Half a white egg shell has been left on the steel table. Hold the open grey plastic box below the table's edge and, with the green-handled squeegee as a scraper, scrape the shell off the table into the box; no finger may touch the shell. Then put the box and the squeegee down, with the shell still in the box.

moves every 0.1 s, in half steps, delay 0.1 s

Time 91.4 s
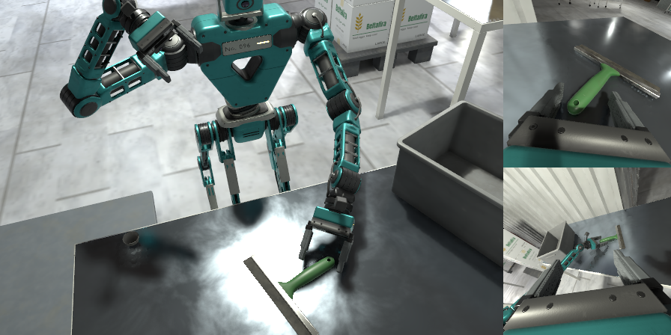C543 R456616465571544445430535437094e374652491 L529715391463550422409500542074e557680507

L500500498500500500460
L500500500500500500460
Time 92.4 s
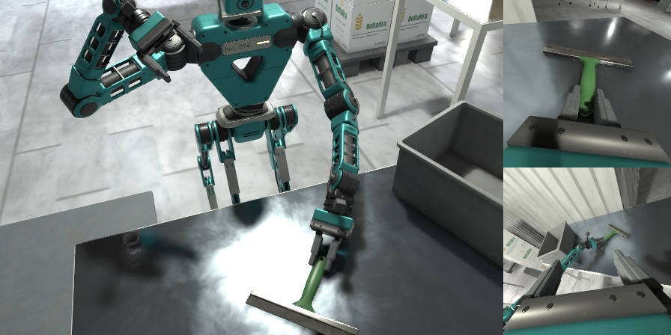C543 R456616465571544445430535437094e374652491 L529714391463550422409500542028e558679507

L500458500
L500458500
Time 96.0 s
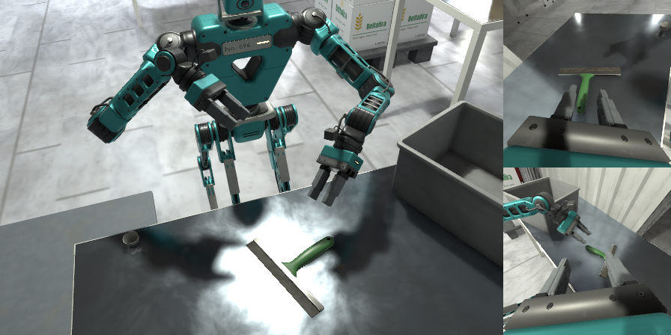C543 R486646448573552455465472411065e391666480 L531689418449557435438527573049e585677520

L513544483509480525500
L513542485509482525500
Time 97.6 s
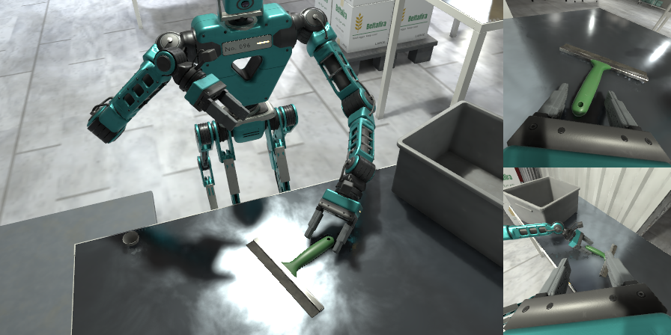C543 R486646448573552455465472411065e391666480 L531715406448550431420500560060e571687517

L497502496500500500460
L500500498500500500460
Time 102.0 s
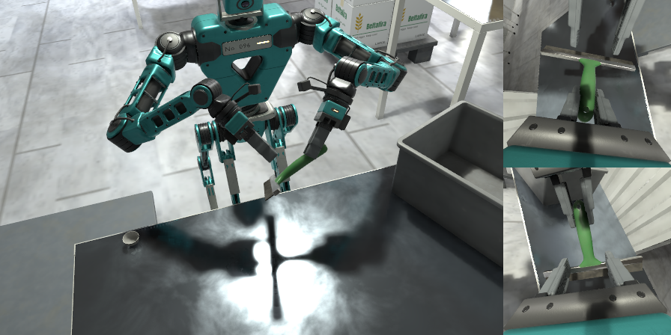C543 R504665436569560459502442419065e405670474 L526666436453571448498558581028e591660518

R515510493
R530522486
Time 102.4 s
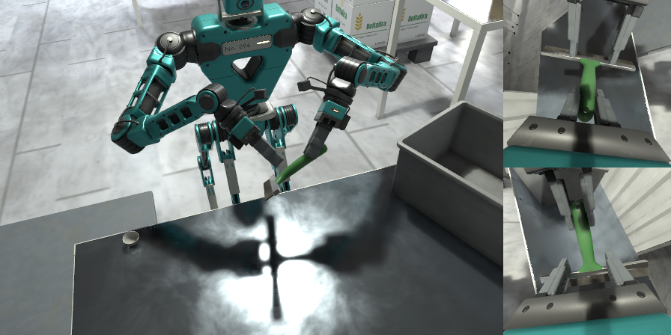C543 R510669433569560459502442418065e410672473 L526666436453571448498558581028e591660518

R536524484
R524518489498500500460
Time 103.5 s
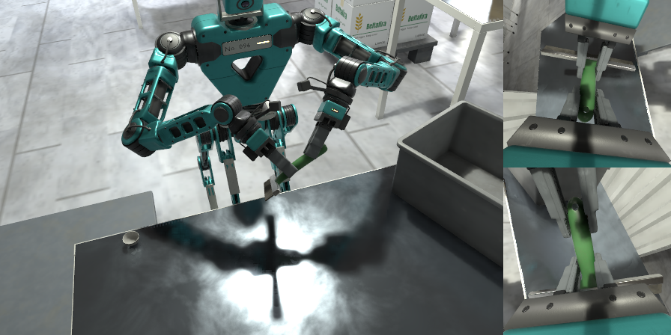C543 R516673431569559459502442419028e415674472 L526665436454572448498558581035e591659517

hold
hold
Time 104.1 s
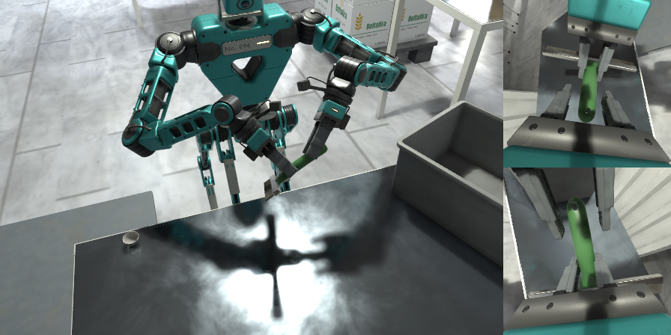C543 R516673431569559459502442419028e415673472 L526665437454571448498558581066e591659518

L528466529
R496498499 L540460537502498500500
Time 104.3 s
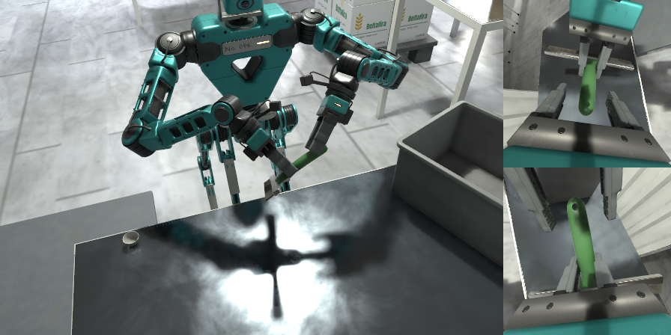C543 R516673431569559459502442419028e415673472 L529661440454571448498558581074e594658520

R484494491504506499500 L555470540506492499500
R467488480508512498500 L568482541510488498486
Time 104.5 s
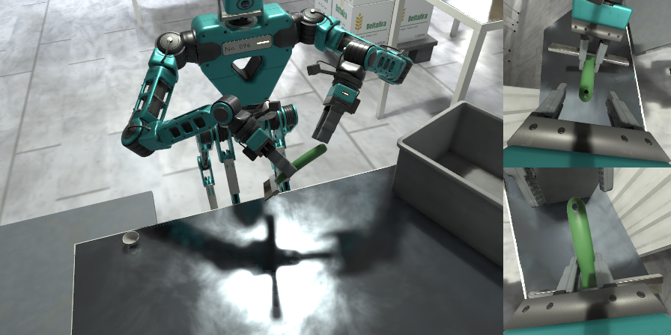C543 R514673430569560459500443418028e414673472 L535657445455573448496557582074e597656523

R446480468512516500500 L578498539512484500500
R431474461516522499500 L583508536512480500500
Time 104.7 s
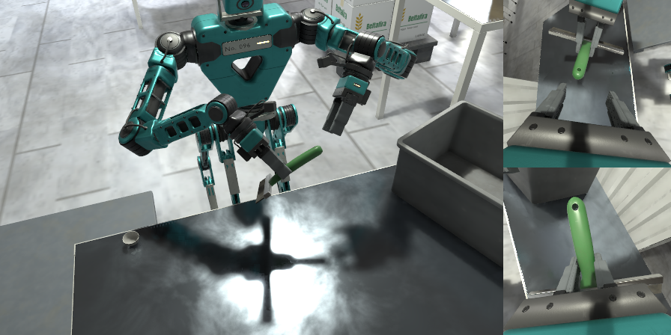C543 R509671427566562457495447416028e411672472 L544657449459575448490553584072e602655529

R424470457520526498500 L583514534514480497500
R416470452520528498500 L581514534514480497500
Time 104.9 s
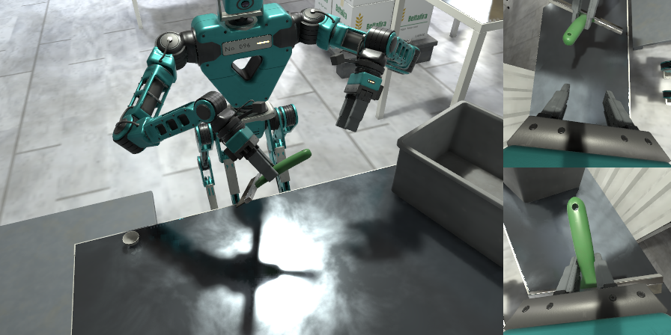C543 R500668422562564456486453413028e408669473 L553658453464578449484549586060e605654534

R414470450520528500500 L581514536514482497500
R414470452520528500500 L583514536514482497500
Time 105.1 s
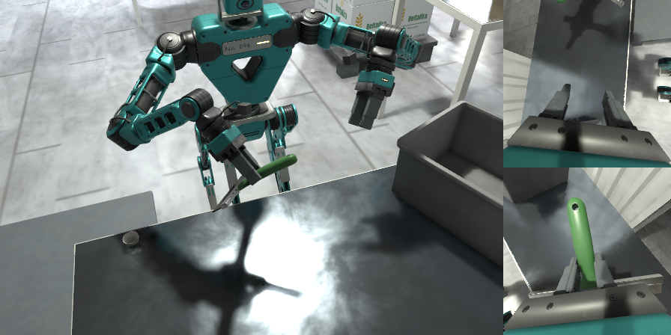C543 R490664416558568454476461411028e404666473 L562660457468581451478544587060e608654540

R417470454520526498500 L583514534514480497500
R416470452520528498500 L583514536514480497500
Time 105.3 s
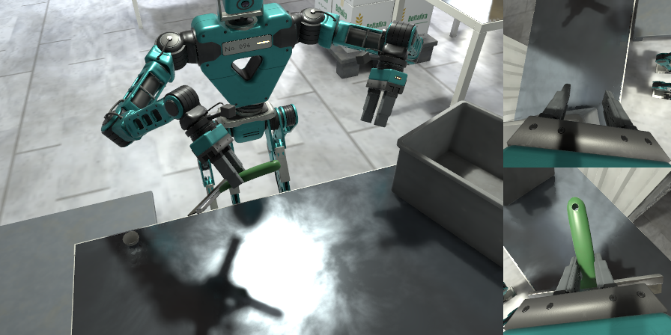C543 R481661411554571454467468411028e402663473 L572661461472584453472540587060e610653545

R416470452518528500500 L583514536514480497500
R417468454518528500500 L583514536514480499500
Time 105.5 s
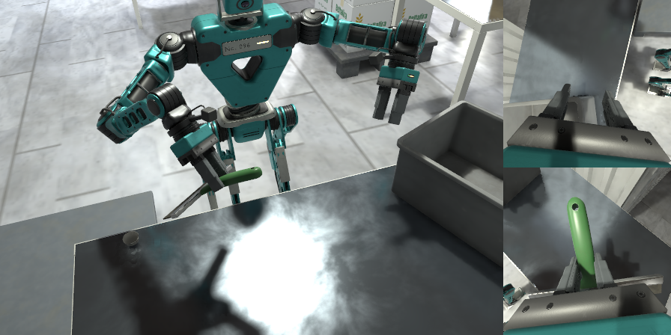C543 R472658406549574454457475413028e401659472 L581663465477586455466536587060e612652550

R417470454520528498500 L581512536514480497500
R417470454520528498500 L581512536514480497500
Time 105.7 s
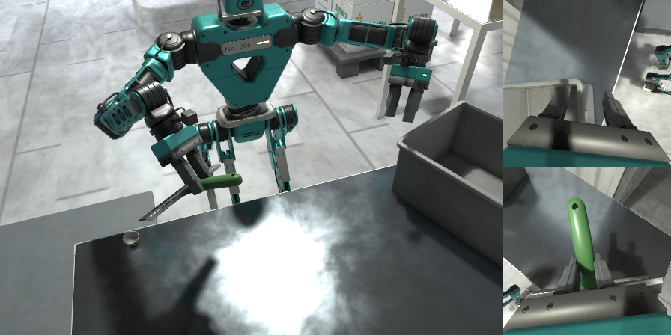C543 R462654400545578455448482417028e400655472 L590664469481589458459532586060e614652555

R415470454520528500500 L581514536514480497500
R417470456518526500500 L581514536514480497500
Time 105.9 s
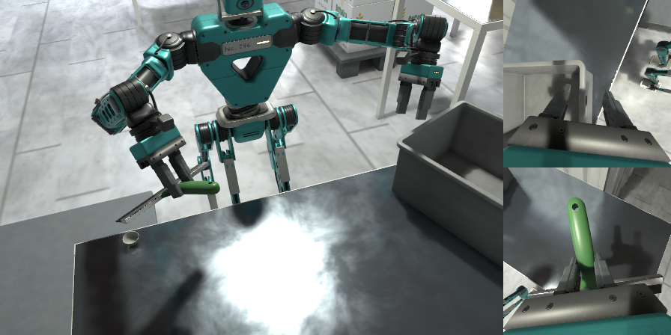C543 R453651395540581457439489422028e401650471 L599666473484591461453528584060e614651559

R424472459516524499500 L574512534514482497500
R431474461516524499500 L563510530512484498500
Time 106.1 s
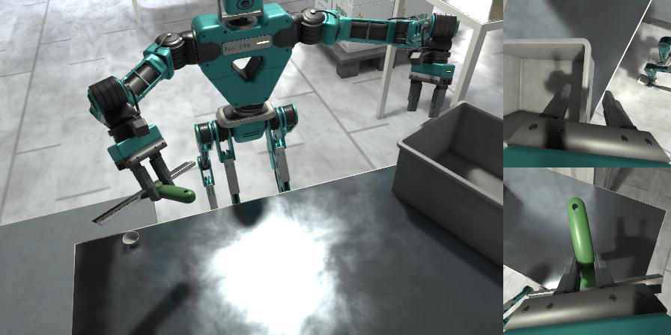C543 R444648391537583459432495427028e403644470 L608667477488593465447524582060e615650561

R447480472512518500500 L547506521508488498500
R466488483508512500500 L533504513506492499500
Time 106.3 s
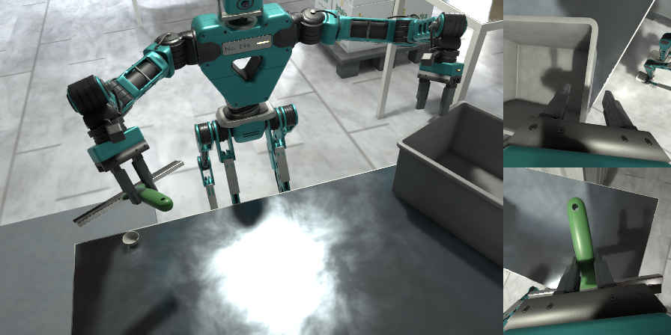C543 R438646387535585461427499432028e406639469 L613668480490594468443521580060e615650563

R481494490 L516502507
R495498497500502502500
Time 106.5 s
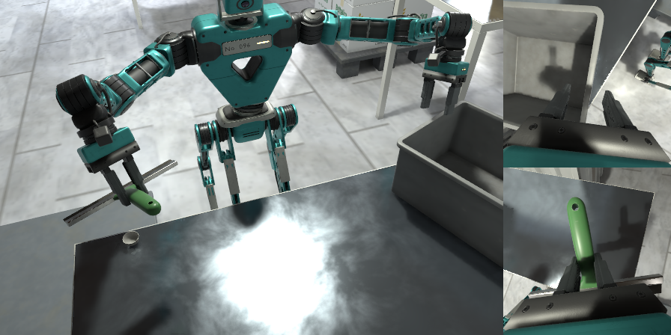C543 R435645386534586462425500434028e407636469 L616668480491595469442520579060e615649563

L500500500
R500500500
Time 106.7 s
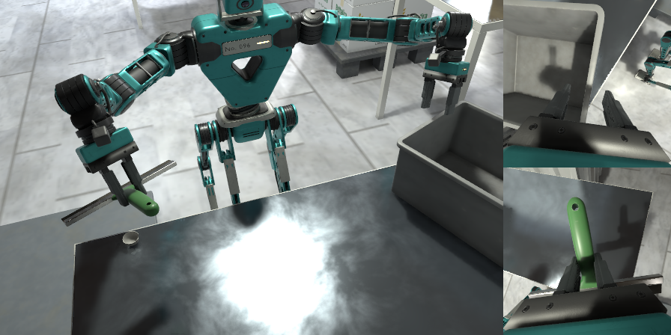C543 R435645386533586462425500434028e407636469 L616668480491595469442520579060e615649563

hold
L500502498
L497518495
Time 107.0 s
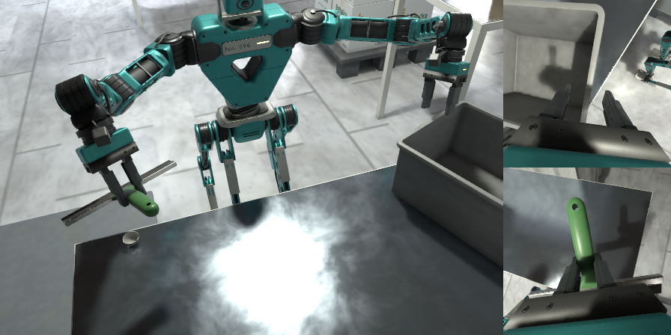C543 R435645386533586462425500434028e407636469 L616668480491595469442520579060e615649563

L496538489
L496558480
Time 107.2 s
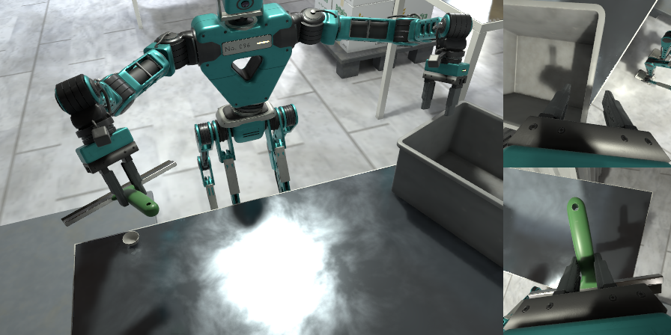C543 R435645386533586462425500434028e407636469 L615671479491595469442520579060e615651563

L493570475
L493566477
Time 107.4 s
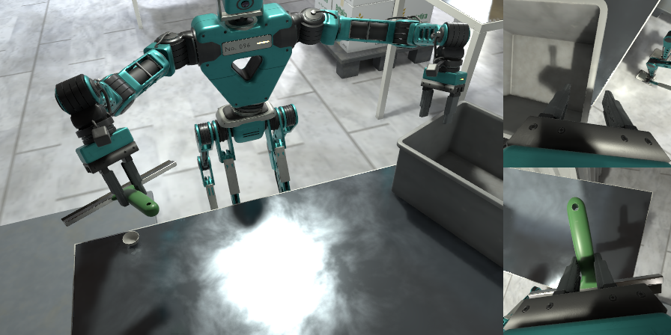C543 R435645386533586462425500434028e407636469 L615678477491595469442520579060e615653562

L494554483500500500490
L498540488
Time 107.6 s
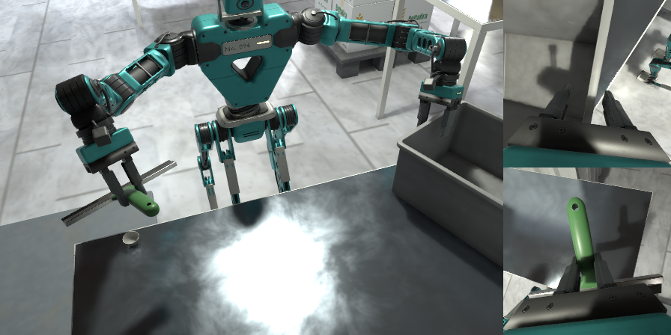C543 R435645386533586462425500434028e407636469 L614685475491595469442520579060e614655562

L498528490498500500460
L499516494498500500460
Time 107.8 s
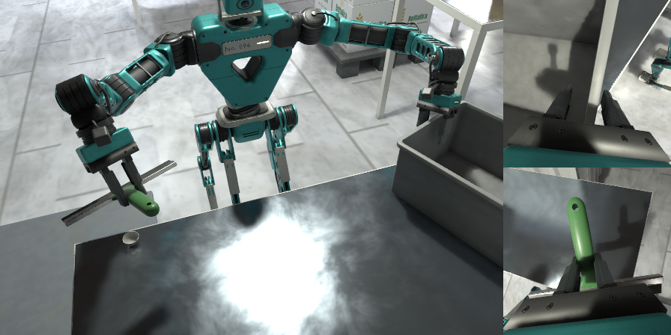C543 R435645386533586462425500434028e407636469 L614689473491595469442520579046e614656562

L500506498500500500460
hold
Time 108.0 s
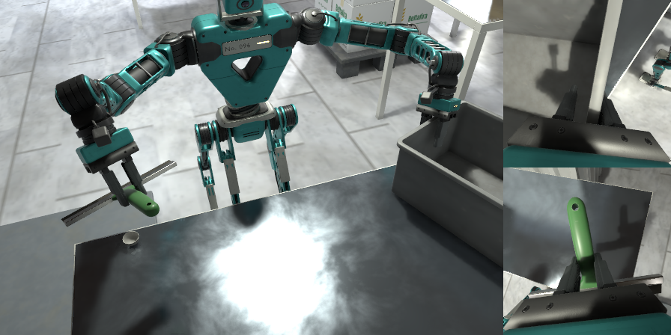C543 R435645386533586462425500434028e407636469 L613691473491594469442520579028e614656561

hold
hold
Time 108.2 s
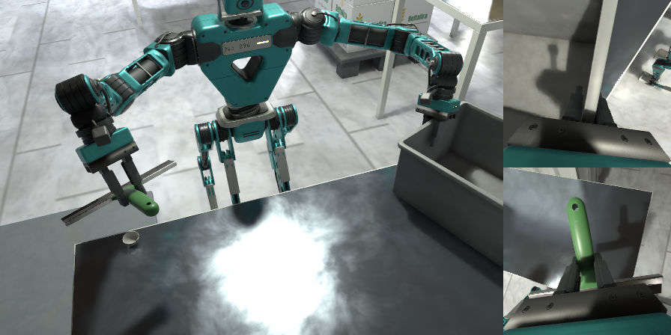C543 R435645386533586462425500434028e407636469 L613691473490595469442520579019e614656561

hold
L500488498497502496500
L500476498495502497500
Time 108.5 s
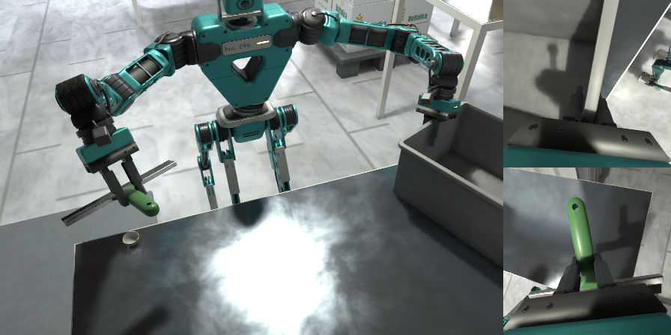C543 R435645386533586462425500434028e407636469 L613691473490595469442520579019e614656561

L500460498493502495500
L502448498490502492500
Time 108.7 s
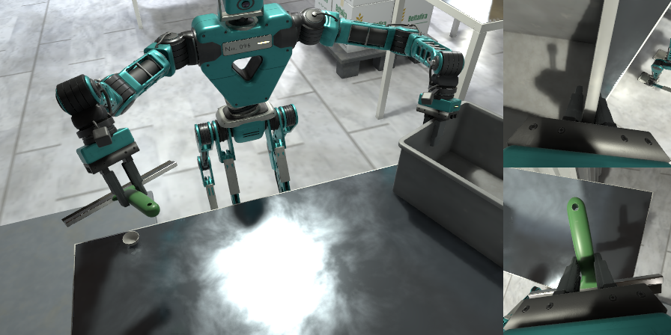C543 R436645386533586462425500434028e407636469 L613689473489595471442518579019e614655560

L503444493483500487500
L505440493479500486500
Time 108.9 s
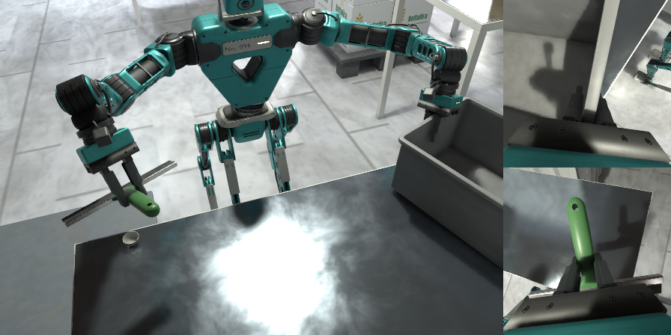C543 R436645386533586462425500434028e407636469 L613683473489595472442517580019e614654558

L507448496481500486500
L506464499
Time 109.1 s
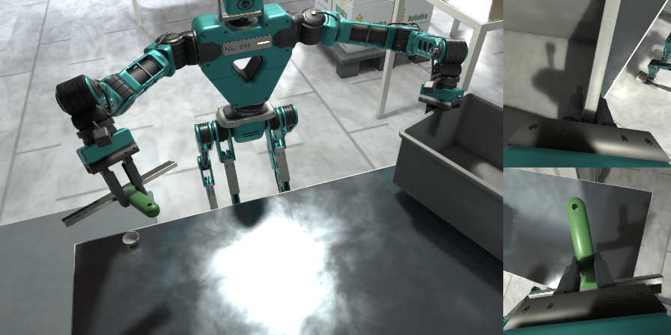C543 R435645386533586462425500434028e407636469 L613679473490595469443520579019e614653559

L504480499486498491500
hold
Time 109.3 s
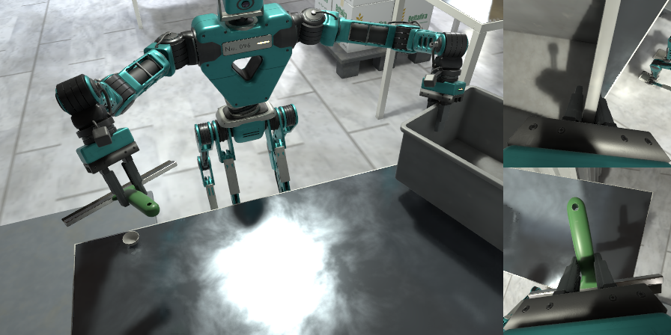C543 R436645386533586462425500434028e407636469 L613677473492595469443521579019e614653559

hold
hold
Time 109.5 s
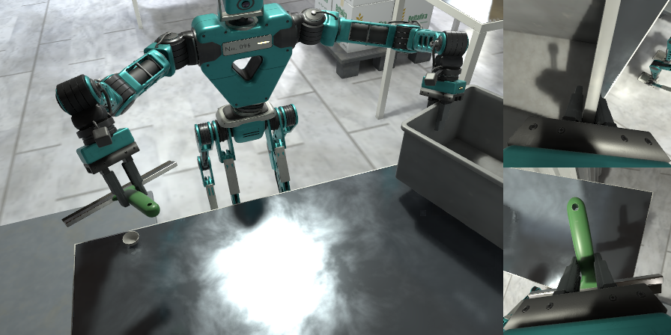C543 R436645386533586462425500434028e407636469 L614677473491594468442522579019e614653559

L488490509488508490500
L472488522488516492500
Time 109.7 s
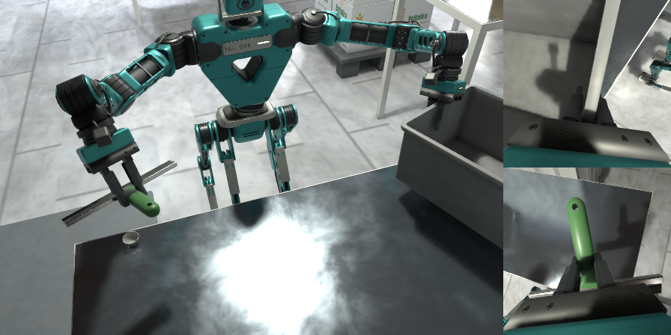C543 R436645386533586462425500434028e407636469 L613677473491594468443522579019e614653560

L457488538488524492500
L447488548488530492500
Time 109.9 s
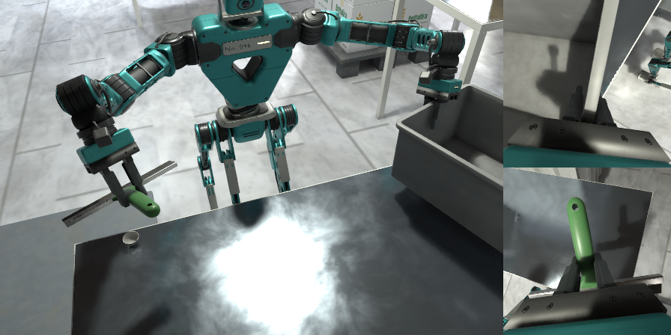C543 R435645386533586462425500434028e407636469 L609677477489594468449522583019e615652564

L437488552488534492500
L431488553487534495500
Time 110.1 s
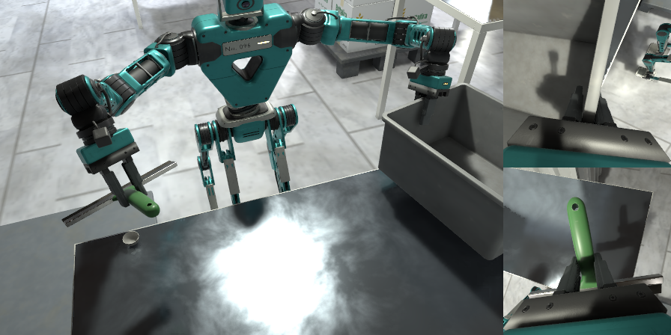C543 R435645386533586462425500434028e407636469 L602677483485594470460522589019e615651569

L429490550487534495500
L430490545487534497500
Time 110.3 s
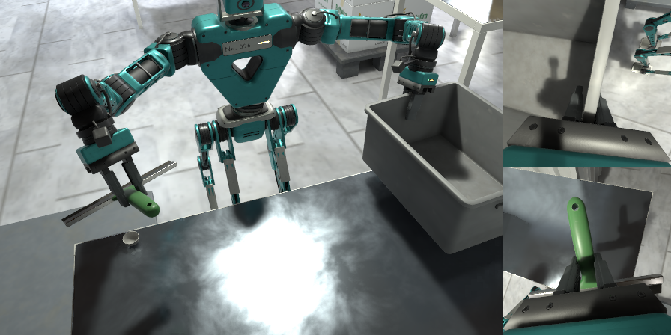C543 R435645386533586462425500434028e407636469 L594676489481594472472522593019e616650573

L429490541487536497500
L426490538487536499500
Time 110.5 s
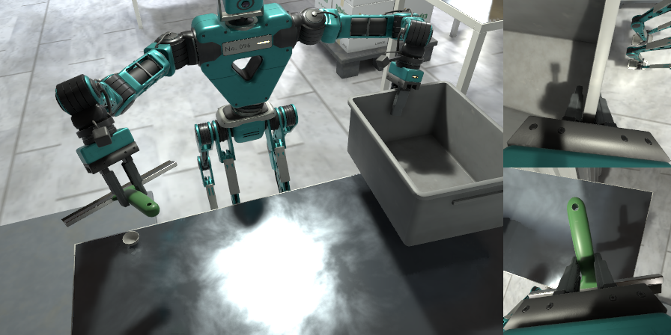C543 R435645386533586462425500434028e407636469 L586676494477594475485522597019e615649576

L423490532485534499500
L424492526486534501500
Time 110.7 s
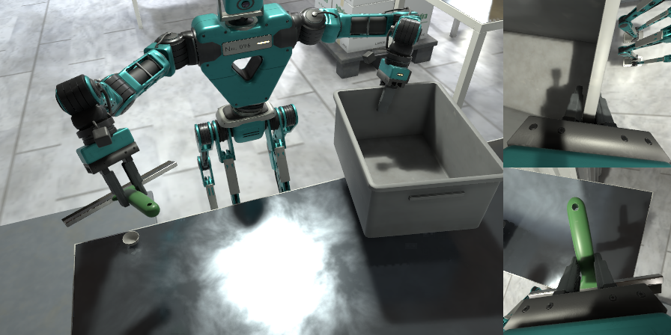C543 R435645386533586462425500434028e407636469 L578676499474594479499521598019e616649575

L421492523486534503500
L420492519486534503500
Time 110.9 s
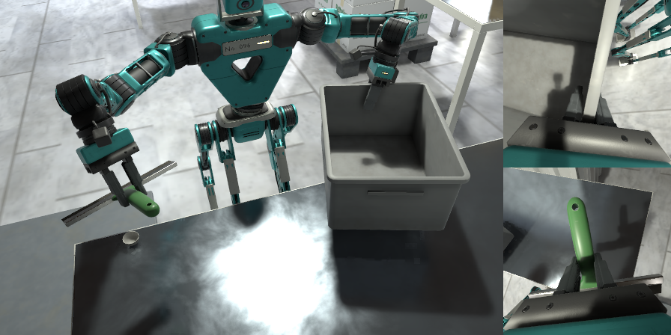C543 R435645386533586462425500434028e407636469 L570677502472595483512521597019e615650573

L419492515484534503500e501502484
L417494511485536505500e501504475
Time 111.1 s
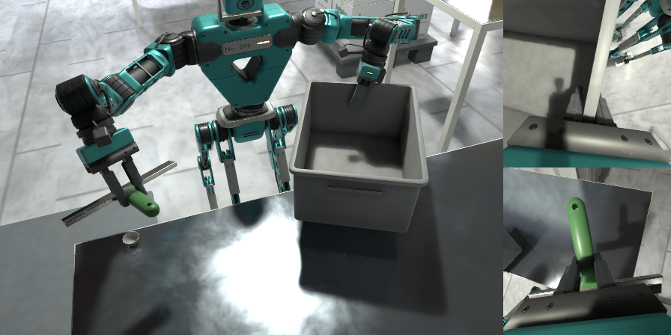C543 R435645386533586462425500434028e407636469 L561677505471595487526521594019e615652567

L416494507485536507500
L415494501488534509500
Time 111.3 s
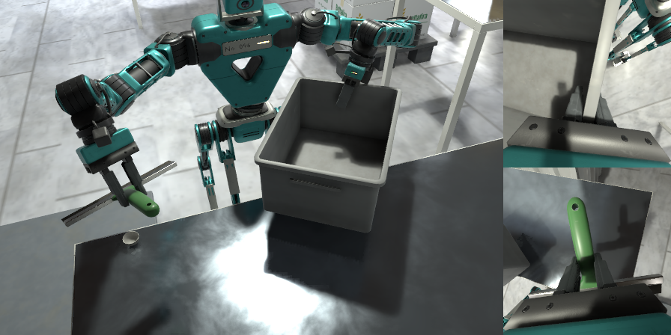C543 R435645386533586462425500434028e407636469 L552677506469595491539521590019e614653559

L414494498488534509500
L411494494486534509500
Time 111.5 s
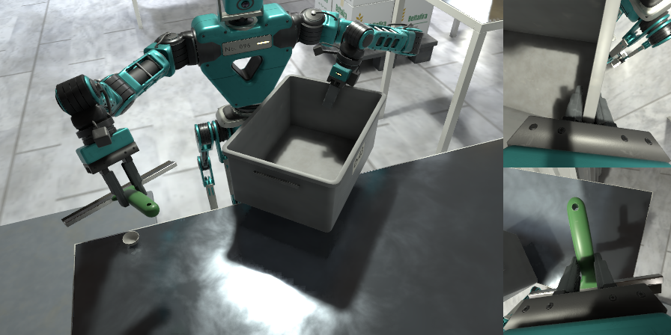C543 R435645386533586462425500434028e407636469 L542677507468595497551520584019e611656548

L410494490486534511500
L409494486488534513500
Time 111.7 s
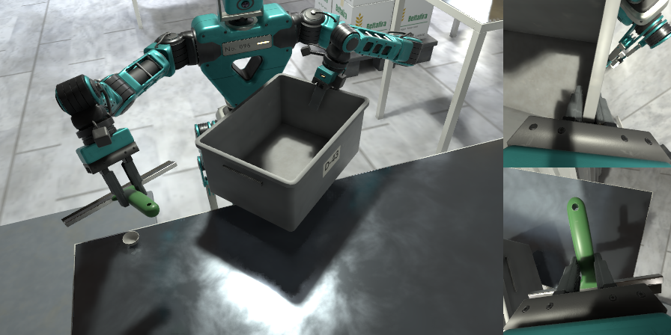C543 R435645386533586462425500434028e407636469 L533678506468595500562520576019e606657537

L409496484491534514500
L409496484489534515500
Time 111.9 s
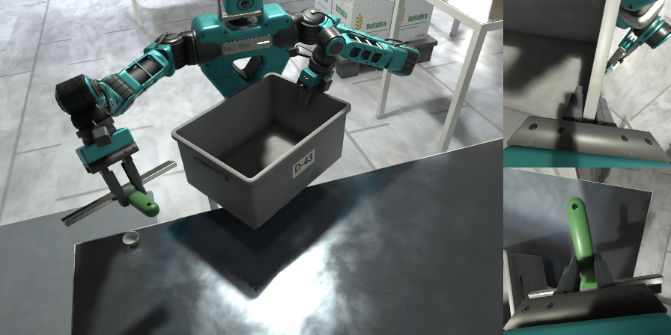C543 R435645386533586462425500434028e407636469 L523678505468595506572520567019e599658526

L409496486489534515500
L409496484491534514500
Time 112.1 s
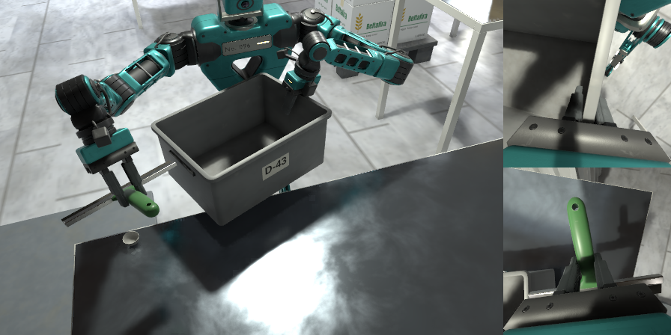C543 R435645386533586462425500434028e407636469 L513679504469595510580520556019e591659517

L405498483493534514500
L400500482493532516500
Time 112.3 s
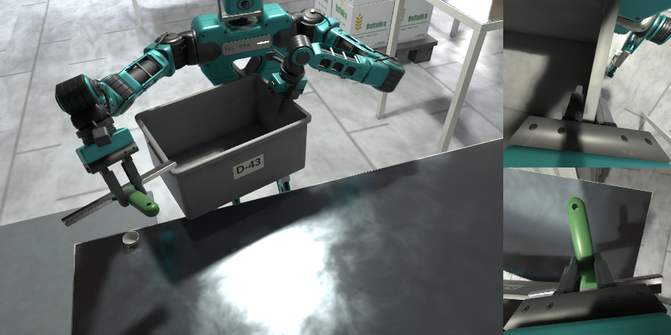C543 R435645386533586462425500434028e407636469 L503679502471595514587520545019e581658509

L398502480493528518500
L399510478493522518500
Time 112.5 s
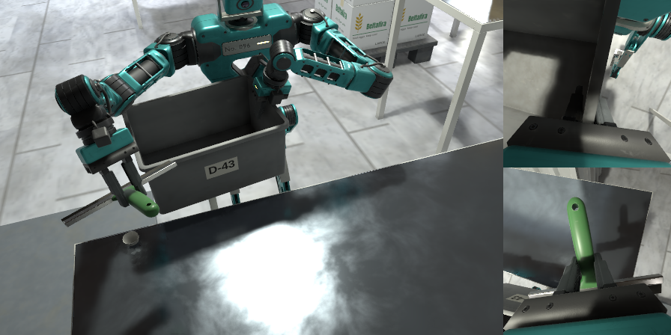C543 R435645386533586462425500434028e407636469 L492681500473595518592520534019e570658503

L410532478
R500500502 L424554479
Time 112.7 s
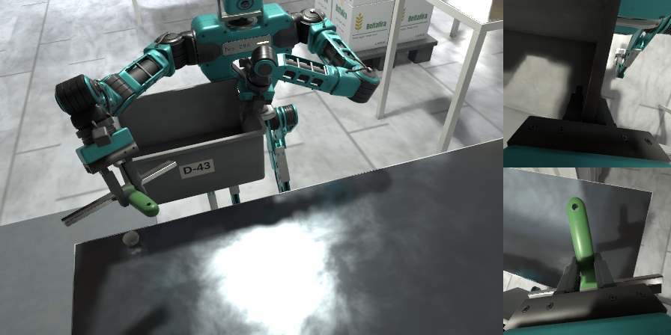C543 R435645386533586462425500434028e407636469 L482683498474595519594520526020e561659500

R494512501495504497500 L439566480
R484528503491508494500 L447570482
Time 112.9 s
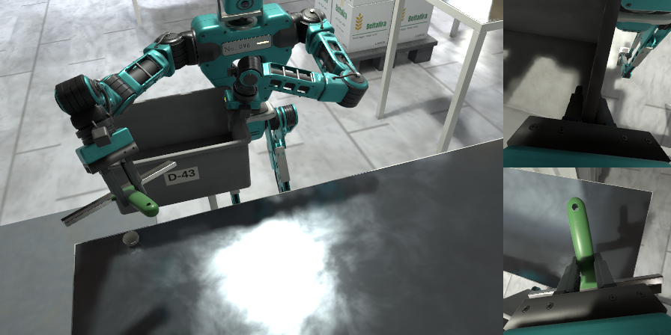C543 R435645386533586461424500435028e405639469 L474691496474595519594521527020e556662500

R475546505486512493500 L450574486
R467560509481516490500e430584537 L454576487
